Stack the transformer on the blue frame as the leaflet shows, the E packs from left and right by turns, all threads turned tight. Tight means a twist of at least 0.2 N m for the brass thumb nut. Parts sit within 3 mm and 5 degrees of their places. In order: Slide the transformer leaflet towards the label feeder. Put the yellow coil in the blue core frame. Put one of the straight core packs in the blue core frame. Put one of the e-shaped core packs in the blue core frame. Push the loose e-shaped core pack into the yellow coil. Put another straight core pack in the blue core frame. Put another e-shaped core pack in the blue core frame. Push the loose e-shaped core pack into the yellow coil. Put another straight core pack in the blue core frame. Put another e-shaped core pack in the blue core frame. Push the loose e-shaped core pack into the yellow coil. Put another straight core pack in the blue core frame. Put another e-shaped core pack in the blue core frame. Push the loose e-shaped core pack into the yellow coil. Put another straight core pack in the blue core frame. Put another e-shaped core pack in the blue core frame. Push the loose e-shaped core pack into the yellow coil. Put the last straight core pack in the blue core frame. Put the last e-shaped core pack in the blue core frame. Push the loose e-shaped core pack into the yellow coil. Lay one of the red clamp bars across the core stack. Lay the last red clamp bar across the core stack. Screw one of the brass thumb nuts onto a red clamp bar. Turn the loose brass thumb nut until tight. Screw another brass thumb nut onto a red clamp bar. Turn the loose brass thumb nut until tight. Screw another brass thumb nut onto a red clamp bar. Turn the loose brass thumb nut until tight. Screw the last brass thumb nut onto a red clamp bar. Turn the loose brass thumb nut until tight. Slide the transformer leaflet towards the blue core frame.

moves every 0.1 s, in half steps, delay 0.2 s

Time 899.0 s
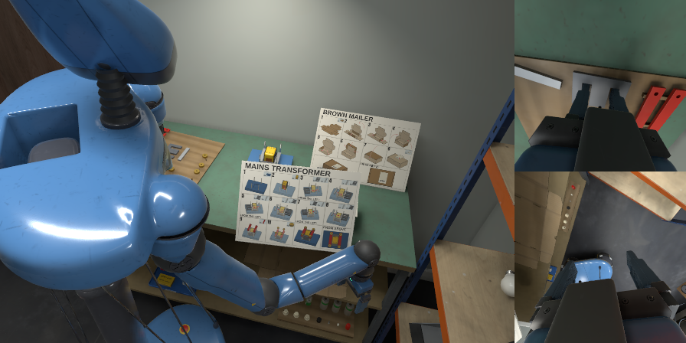C540 R583765408500600500537500407094e508722383 L364764610500600500539499592038e394699536

hold
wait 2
L500472500
L500442502502500502500
L503424506511502505500
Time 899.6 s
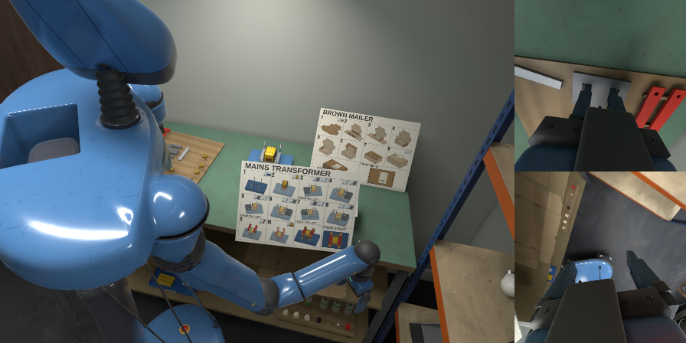C540 R583765408500600500537500407094e508722383 L364764610500600500539500592032e394699536

L508422503519506508500
L518422502521510509500
L529426503517512508500
L543430503513520506500
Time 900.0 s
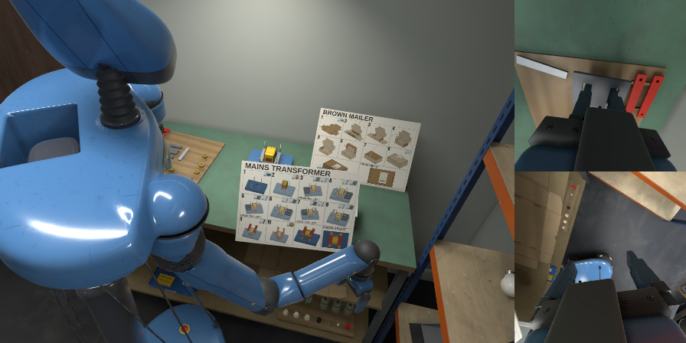C540 R583765408500600500537500407094e508722383 L365750611497600508541494591032e396704532

L561436503513528506500
L591448501511540509500
L615462498509550511500
L629478498509556511500
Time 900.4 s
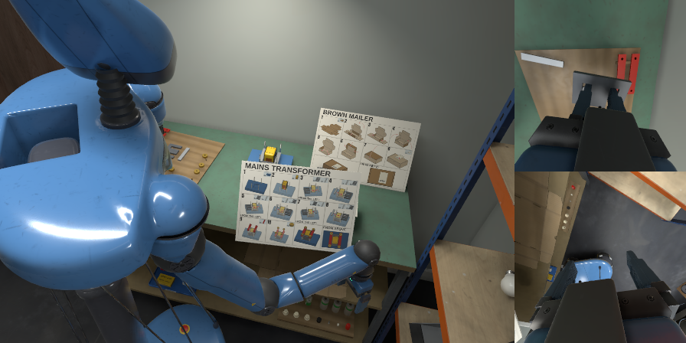C540 R583765408500600500537500407094e508722383 L375735611494598521555486583032e402709529

L633490498507558511500
L633498498503558510500
L633498498501560510500
L632498496501558510500
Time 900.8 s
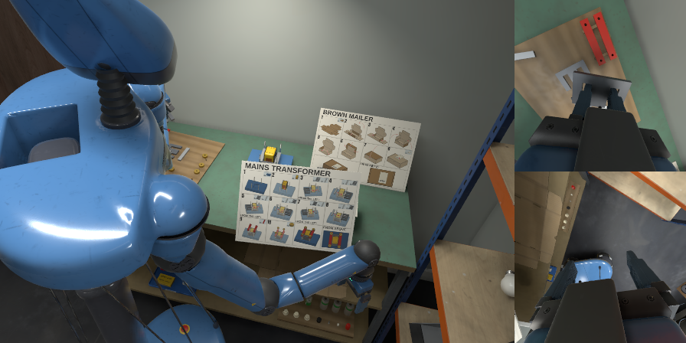C540 R583765408500600500537500407094e508722383 L402729611496595530584487553032e414715526

L632498494501558508500
L632498494499558508500
L632498496499558510500
L632498494499558510500
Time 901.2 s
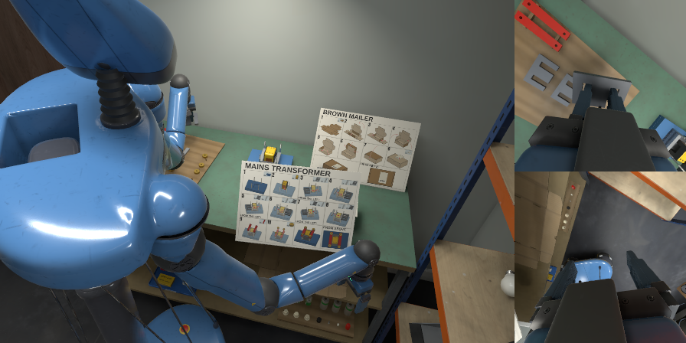C540 R583765408500600500537500407094e508722383 L431730610502595531599494510032e426717524

L632496494495558511500
L630496492493558511500
L630496490491558511500
L630498488491558511500
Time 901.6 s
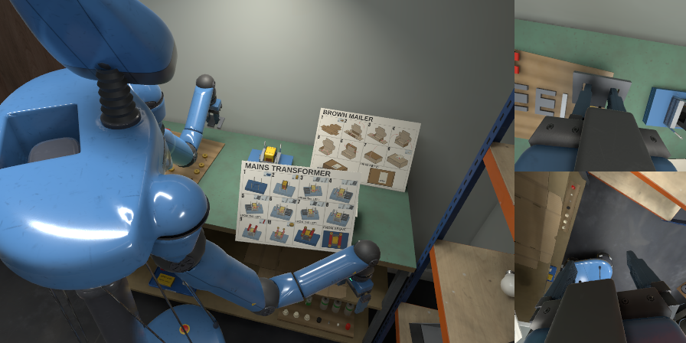C540 R583765408500600500537500407094e508722383 L461730609507596527594503466032e438713526

L629496482491558511500
L625496471491560511500
L622496459491560511500
L616496445491558509500
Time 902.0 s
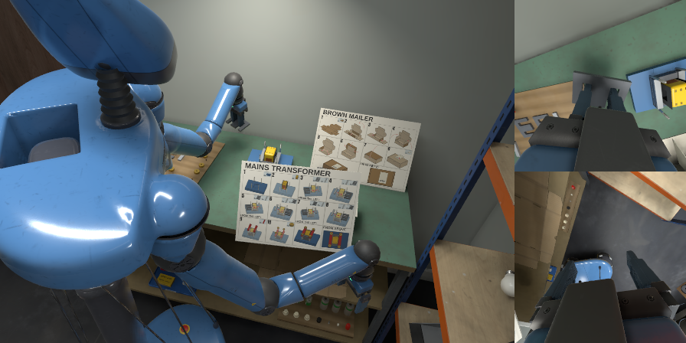C540 R583765408500600500537500407094e508722383 L490730606508598516569506428032e453704531

L613496434491556509500
L605496421491556509500
L598498413493554507500
L594504410495552505500
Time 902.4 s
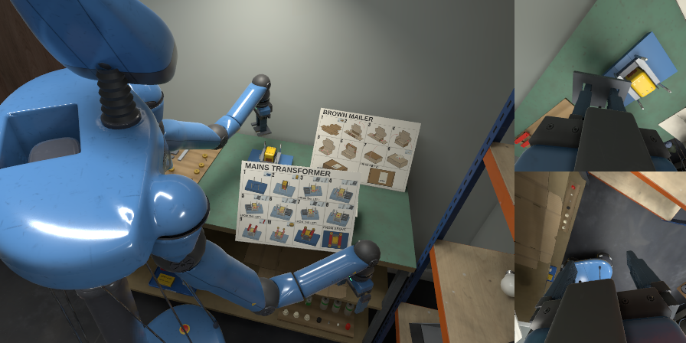C540 R583765408500600500537500407094e508722383 L516730595504600506530504405032e468694530

L588512413497550504500
L570536429498540502500
L549558452498528500500
L525566475498514500500
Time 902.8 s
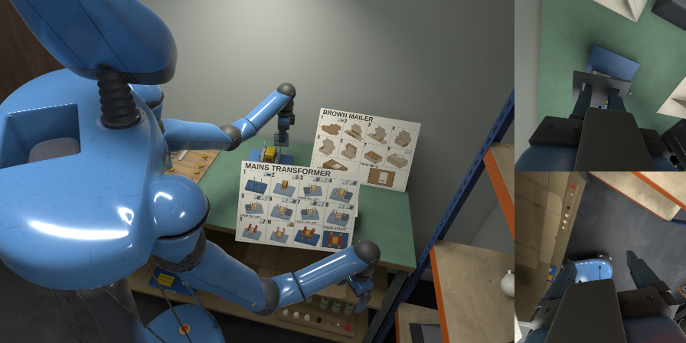C540 R583765408500600500537500407094e508722383 L535731578501600501494501400032e480691522

L511562489500506498500
L502546496
L498528498
L500512500
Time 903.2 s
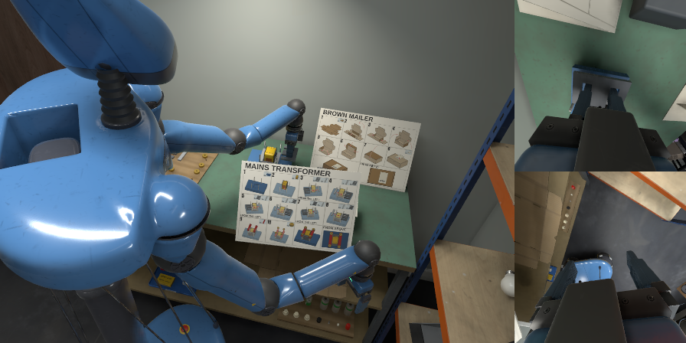C540 R583765408500600500537500407094e508722383 L545746568500600500475500403032e483691518

L500506500
hold
hold
hold
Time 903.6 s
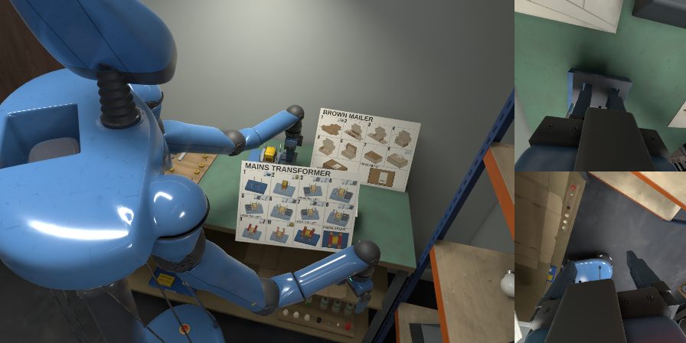C540 R583765408500600500537500407094e508722383 L545751568500600500475500403032e483692517

hold
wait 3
L492502501
L484506502
L480504502
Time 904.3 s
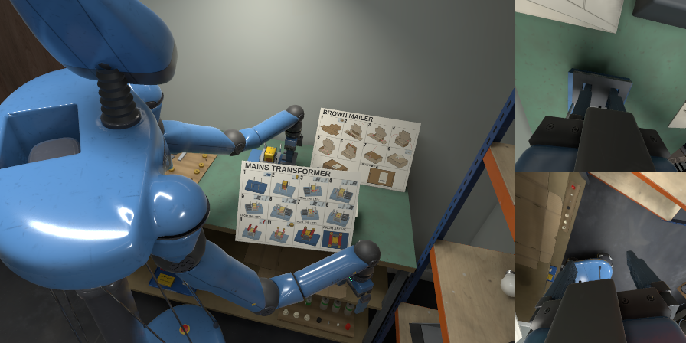C540 R583765408500600500537500407094e508722383 L545751568500600500475500403032e483692517

L480502502
L480500504
L482500504
L484498504
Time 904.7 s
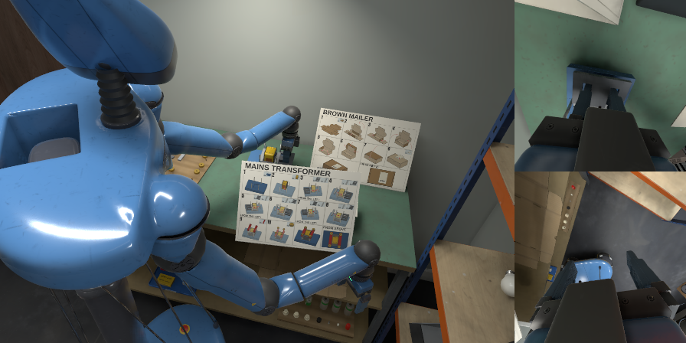C540 R583765408500600500537500407094e508722383 L541752569501600500475500403032e480696517

L486498502
L486498502
L484498502
L484498504
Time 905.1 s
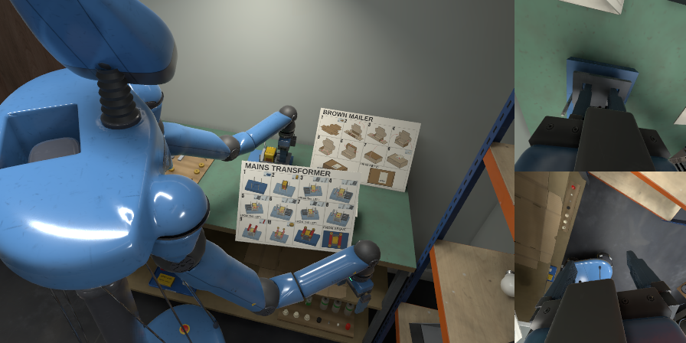C540 R583765408500600500537500407094e508722383 L538752570501600500475500403032e478699517

L484498504
L484498504
L486498504
L490498501
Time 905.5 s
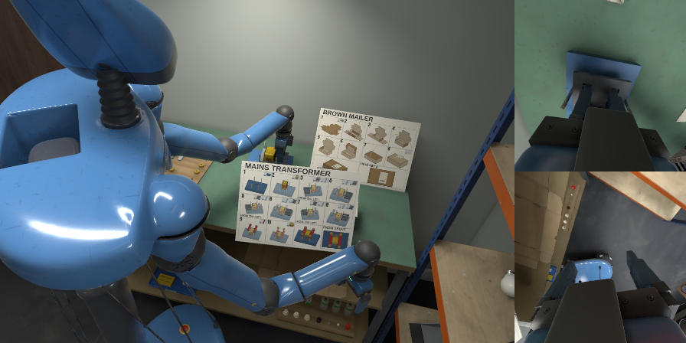C540 R583765408500600500537500407094e508722383 L535752570500600500475500403032e476701517

L494498501
hold
hold
hold
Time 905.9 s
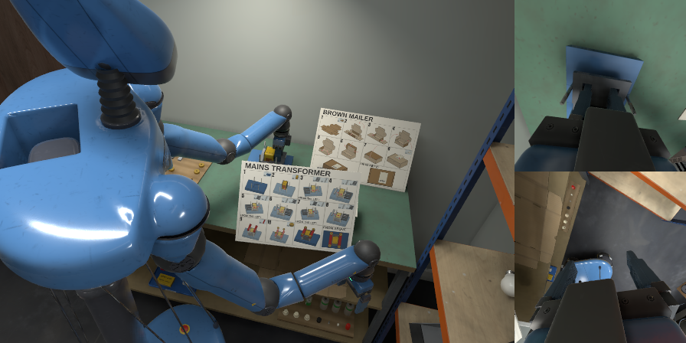C540 R583765408500600500536500407094e508722383 L533752571500600500475500403032e474702517

L498500500500500500510
L498500500500500500506
hold
hold
hold
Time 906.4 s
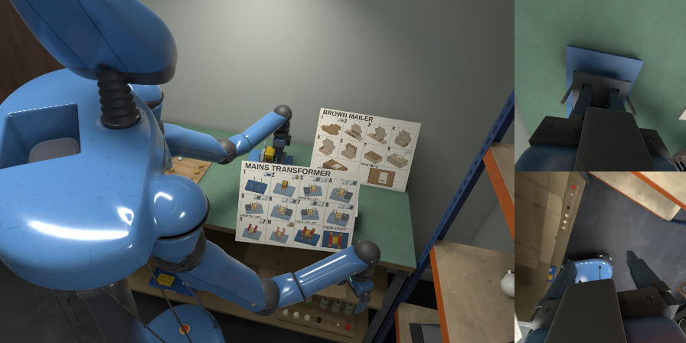C540 R583765408500600500536500407094e508722383 L533752571500600500475500403032e475702517

hold
L498496500
L498492500
L500484500
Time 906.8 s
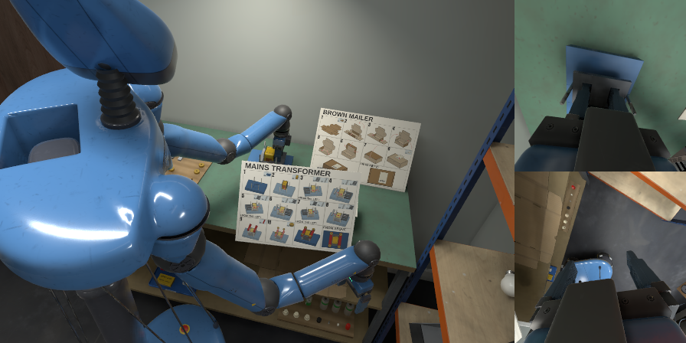C540 R583765408500600500537500407094e508722383 L533752571500600500475500403038e474702517

L502476498
L511476495
L529482492
L543492489
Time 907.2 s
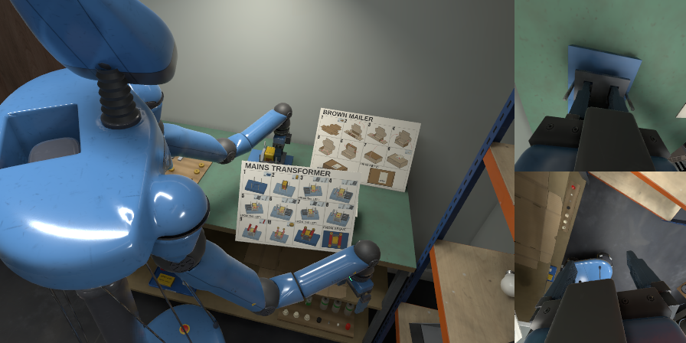C540 R583765408500600500537500407094e508722383 L533749571500600500475500403038e475701517

L547500488
L541510489
L527518493
L512524497
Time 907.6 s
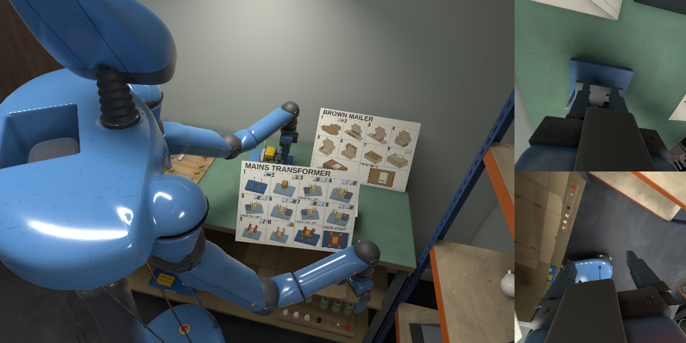C540 R583765408500600500537500407094e508722383 L541747569500600500475500403038e480695517

L498526500500500500500
L488520503
L477510507
L473502507
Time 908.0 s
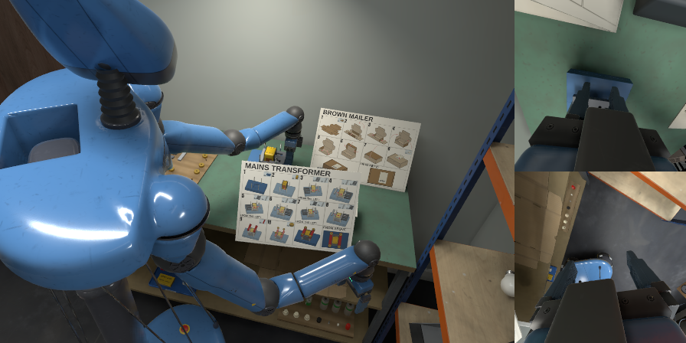C540 R583765408500600500537500407094e508722383 L545752568500600500475500403038e483692517

L472500505
L476500505
L480500504
L488500503
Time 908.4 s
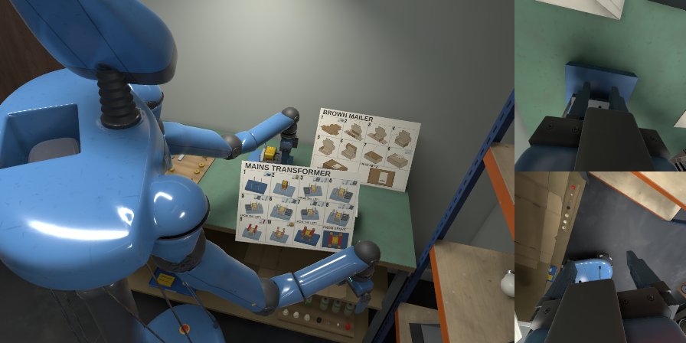C540 R583765408500600500536500407094e508722383 L540754569500600500475500403038e479697517

L492500501
hold
hold
hold
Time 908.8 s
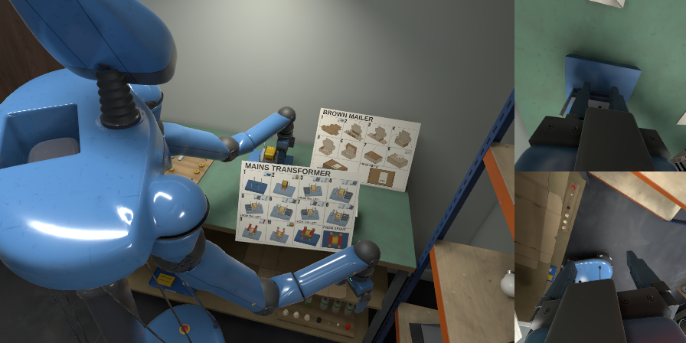C540 R583765408500600500537500407094e508722383 L537754570500600500475500403038e477699517

L504496500
L506494499
L506496497
hold
hold
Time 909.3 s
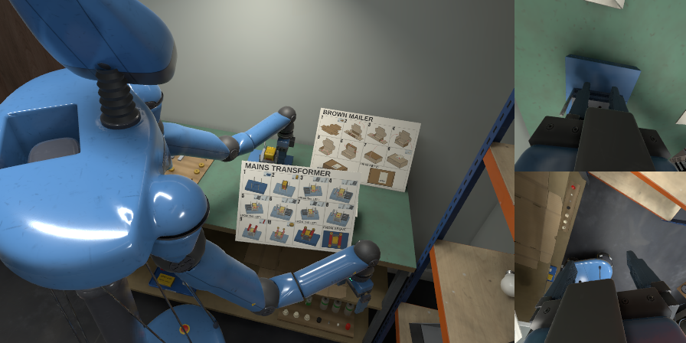C540 R583765408500600500537500407094e508722383 L537753570500600500475500403038e478699517

hold
R500494500 L498494500
R500482500e500482500 L498482500e500482500
R500468500e500466500 L500468500e500464500
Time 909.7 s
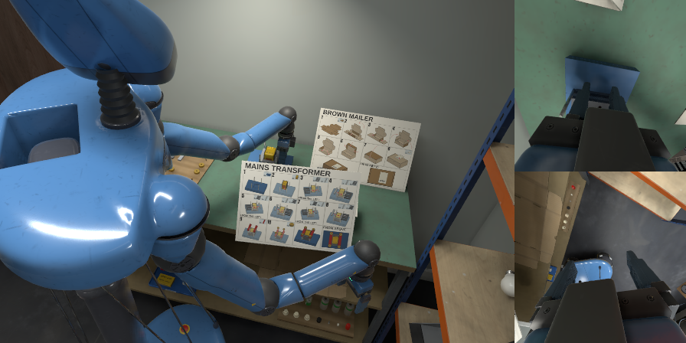C540 R583765408500600500537500407094e508722383 L538753570500600500475500403038e478699517

R498464500e498462500 L500464500e502460500
R498472498e498472500 L498472498e500472500
hold
R500498500 L500498500
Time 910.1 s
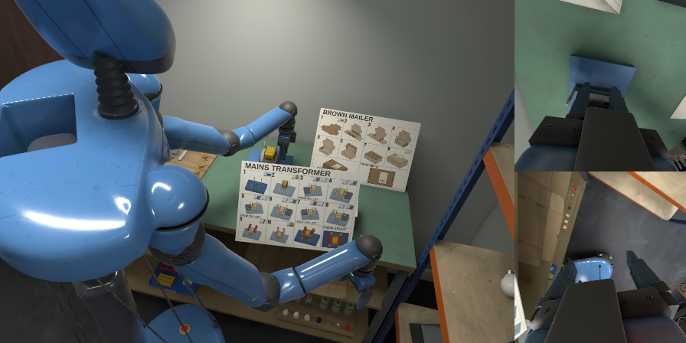C540 R583758408500600500537500407094e508716383 L538747570500600500475500403038e478693517

hold
hold
hold
L494472501500496500500
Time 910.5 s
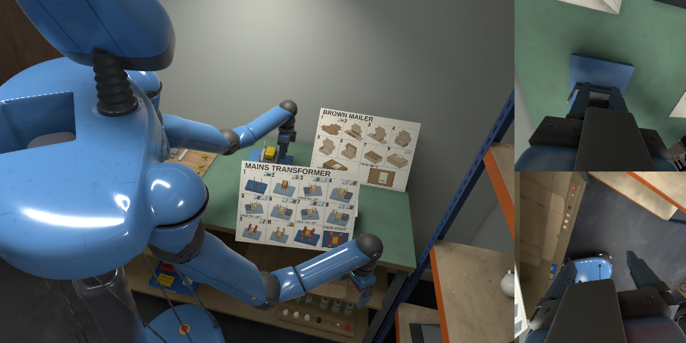C540 R583758408500600500537500407094e508715383 L538746570500600500475500403038e478691517

L482448504500492500500
L457454513502484500500
L430476519502474498488
L412494525503466496500
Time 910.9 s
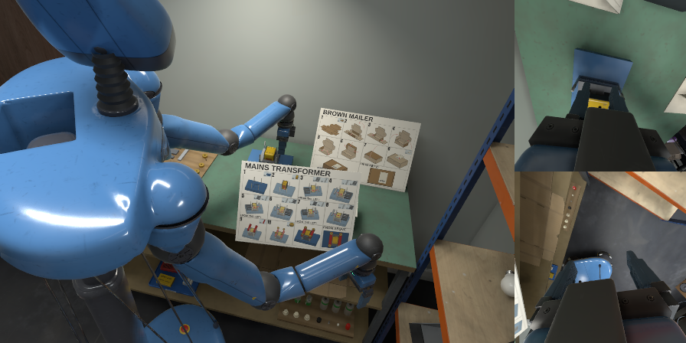C540 R583758408500600500537500407094e508715383 L535739570500600500480500402038e477692517

L407504528505464493500
L405508528507464493500
L407510528509464493500
L407510528509462493500
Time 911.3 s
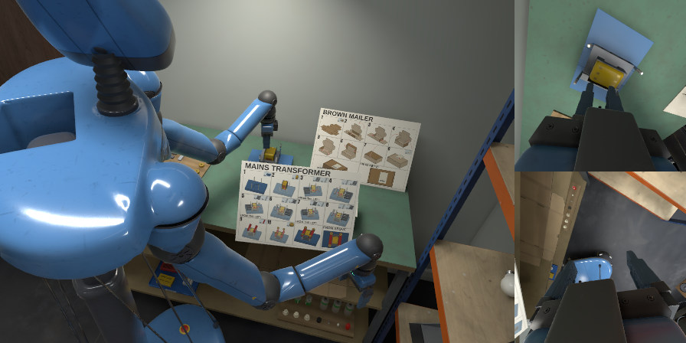C540 R583758408500600500537500407094e508715383 L518738575503600503502503400026e465702516

L407508528507462493500
L407508528503464496500
L405510528500464498500
L404510526498464498500
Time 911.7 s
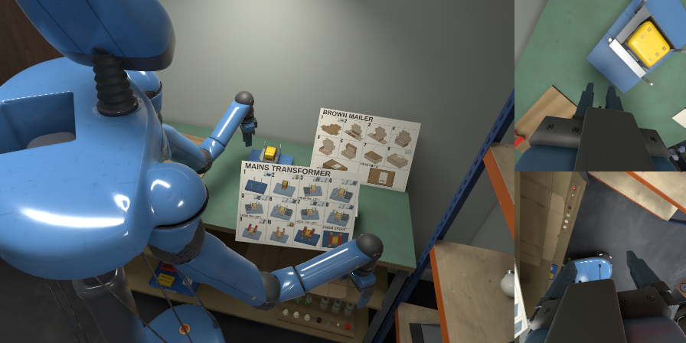C540 R583758408500600500537500407094e508715383 L498740581507599511530509405026e452711513

L404510526498464498500
L406508526500464500500
L406508526500464500500
L404508526500464498500
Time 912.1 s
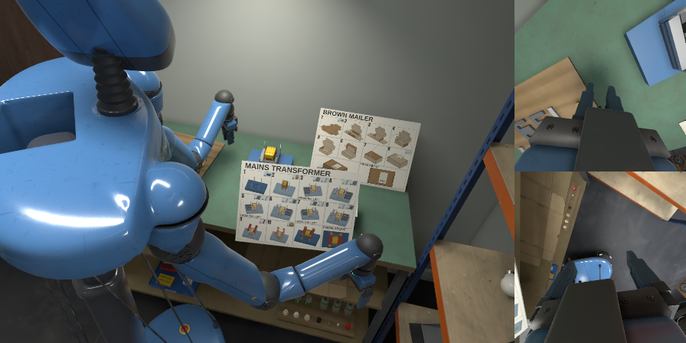C540 R583758408500600500537500407094e508715383 L474742588506599512558507419026e443715513

L404510526498462498500
L406510524496462500500
L404508524492464501500
L404508524492464501500
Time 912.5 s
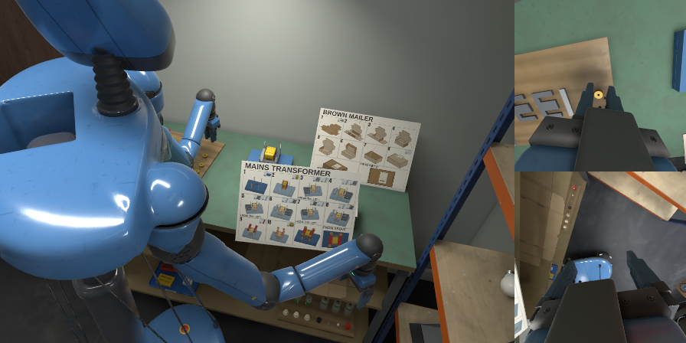C540 R583758408500600500537500407094e508715383 L453744594503599512579505439026e434716514

L408510523492464501500
L426520517490472501500
L447526511490480501500
L472526503492488501500
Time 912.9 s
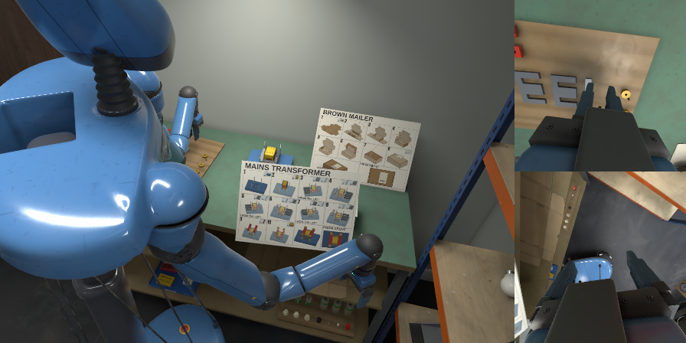C540 R583758408500600500537500407094e508715383 L435746599501600507591502459026e427714519

L490520501494496501500
L498514500496500500500
L500508500
L500504498
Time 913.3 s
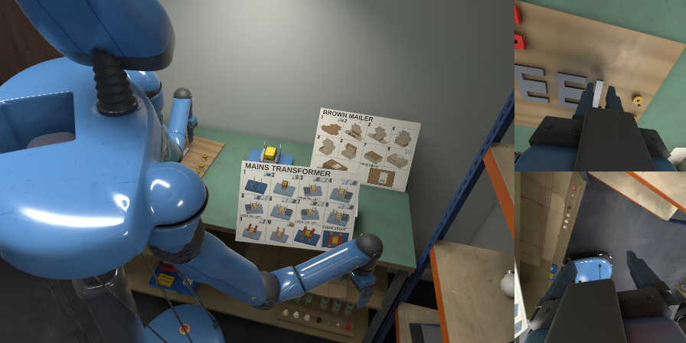C540 R583758408500600500537500407094e508715383 L427752600500600500595500468026e424712522

hold
hold
hold
hold
L500516500
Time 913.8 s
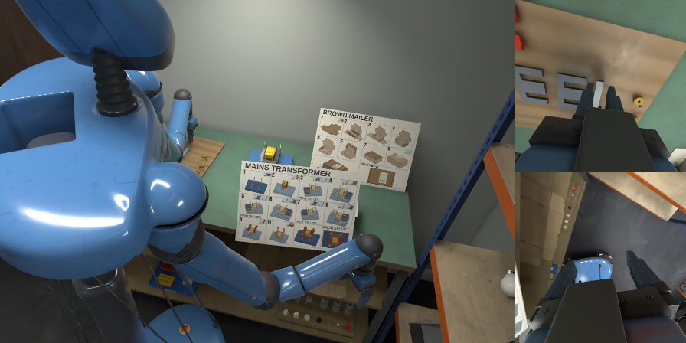C540 R583758408500600500537500407094e508715383 L427753600500600500595500468026e424712522

L500534500
L500538500
L500532500
L500526500
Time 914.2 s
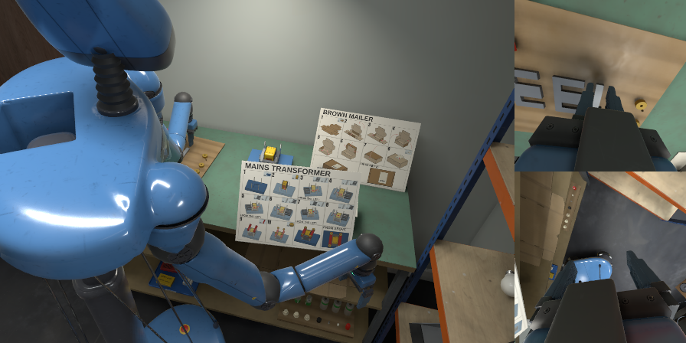C540 R583758408500600500537500407094e508715383 L427758600500600500595500468026e424712521

L500522500
L500512498
hold
hold
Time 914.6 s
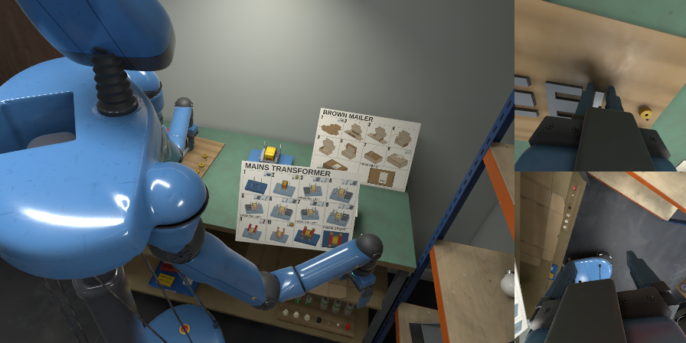C540 R583758408500600500537500407094e508715383 L427764600500600500595500468026e424713520

L500500500500500500474
hold
hold
hold
hold
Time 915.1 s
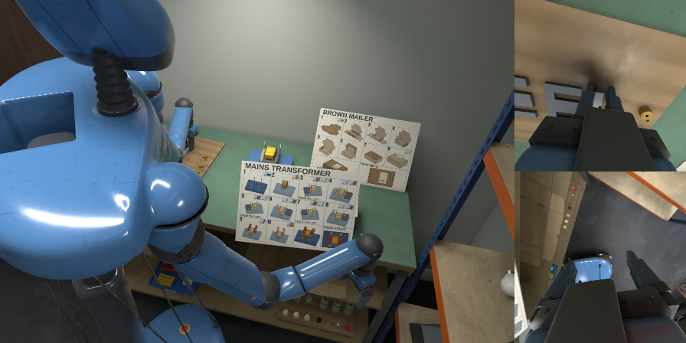C540 R583758408500600500537500407094e508715383 L427764600500600500595500468024e424713520

hold
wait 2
L500472500
L506444497500506500500
L529440488502526500500
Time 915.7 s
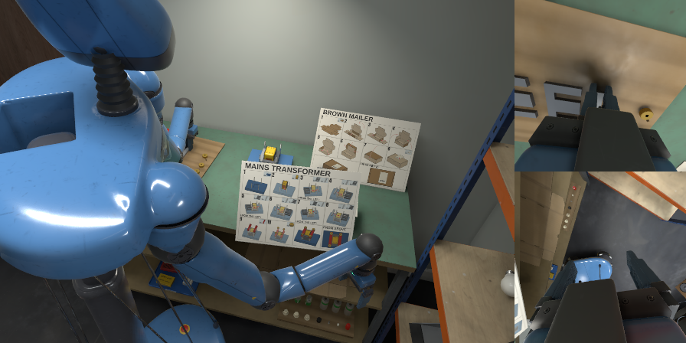C540 R583758408500600500537500407094e508715383 L427764600500600500595500468015e424713520

L556452479506548499500
L577466472508564501500
L587476469510572503500
L589480467510576503500
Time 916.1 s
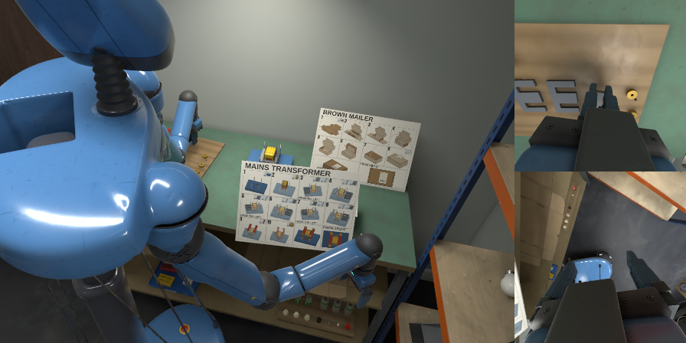C540 R583758408500600500537500407094e508715383 L436752597500600504584502445015e427714519

L589480467510576501500
L589480467510576503500
L589480467511576505500
L591482467511578505500
